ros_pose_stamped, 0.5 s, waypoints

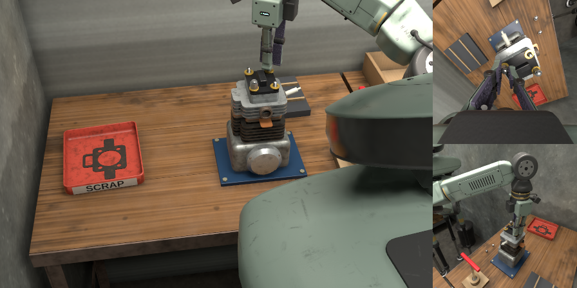R 743 -49 248, 0 0 -100, -79 61 0, 13. Base. Camera -133 288 846, 73 -19 -66, -26 -97 -2
pose: {position: {x: 0.7431, y: -0.0490, z: 0.2481}, orientation: {x: 0.440, y: -0.898, z: 0.000, w: 0.002}}
gripper: {position: 0.0132}
base: {forward: 0.0000, left: 0.0000, turn_left: 0.000}

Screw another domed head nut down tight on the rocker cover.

pose: {position: {x: 0.7447, y: -0.0515, z: 0.2469}, orientation: {x: -0.104, y: -0.995, z: -0.001, w: 0.000}}
gripper: {position: 0.0076}
base: {forward: 0.0001, left: 0.0001, turn_left: 0.000}
